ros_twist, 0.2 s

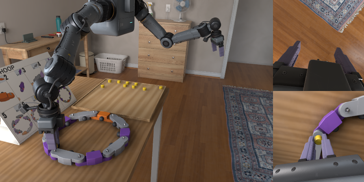R 227 -850 61, 0 0 -100, -44 90 1, 21. L 639 355 184, 21 28 -94, 57 -81 -11, 94. Base. Camera 762 -1337 561, -37 84 -40, 91 41 2

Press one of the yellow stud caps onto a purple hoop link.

right_twist: {linear: {x: -0.002, y: 0.001, z: -0.007}, angular: {x: 0.00, y: 0.00, z: 0.00}}
right_gripper: {position: 0.000}
left_twist: {linear: {x: 0.000, y: 0.000, z: 0.000}, angular: {x: 0.00, y: 0.00, z: 0.00}}
left_gripper: {position: 0.094}
cmd_vel: {linear: {x: 0.000, y: 0.000}, angular: {z: 0.00}}
